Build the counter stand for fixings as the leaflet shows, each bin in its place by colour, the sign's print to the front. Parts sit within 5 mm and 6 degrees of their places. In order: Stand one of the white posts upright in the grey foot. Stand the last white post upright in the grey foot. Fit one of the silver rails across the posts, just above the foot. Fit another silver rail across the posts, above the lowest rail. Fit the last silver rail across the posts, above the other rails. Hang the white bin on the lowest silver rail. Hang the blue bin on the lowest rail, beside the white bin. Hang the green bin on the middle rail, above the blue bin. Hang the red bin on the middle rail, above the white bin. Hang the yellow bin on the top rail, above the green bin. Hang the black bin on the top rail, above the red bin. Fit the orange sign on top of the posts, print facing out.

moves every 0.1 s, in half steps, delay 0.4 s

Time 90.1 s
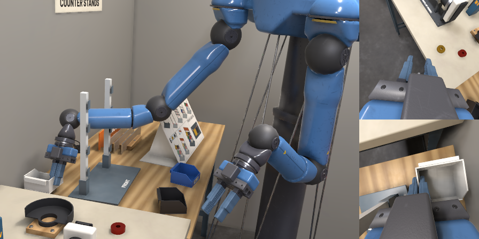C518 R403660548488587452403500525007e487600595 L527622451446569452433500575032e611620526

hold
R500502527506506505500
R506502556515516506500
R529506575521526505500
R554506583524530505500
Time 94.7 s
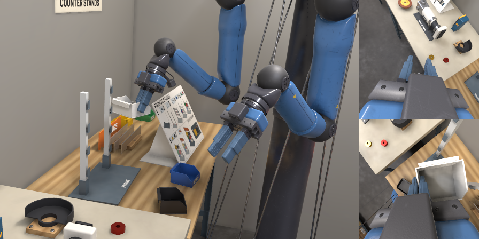C518 R471593561469587461422501563007e552583613 L527583451446569452433500575032e610583525

hold
B499499498
B497497491
B494494480
L502498504 B489491467
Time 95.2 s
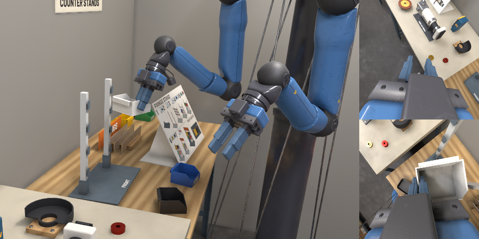C518 R471592560469587461422501563007e552580613 L527582451446569452433500575032e611580526

B485487456
B482484446
B479482437
B477481431
L502498501 B476480428
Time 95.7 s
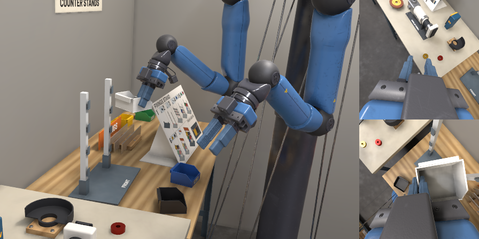C518 R472592577466587465429501570007e558580622 L517582463442570458441500581032e607580530

B476480426
B475480426
B476481429
B478483435
B481484442
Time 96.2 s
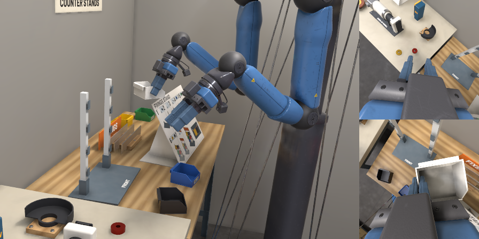C518 R482592625457587474450501587007e577580645 L495582503433569474464500593032e600580543

B485486451
B488489462
B492493473
B496496486
B500498493
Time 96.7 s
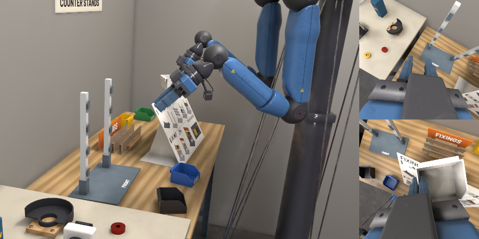C518 R501592661452587484471501596007e596580658 L487582539429569490486500599032e598580553

B503496489
B506491477
B509486464
B511482453
B513478443
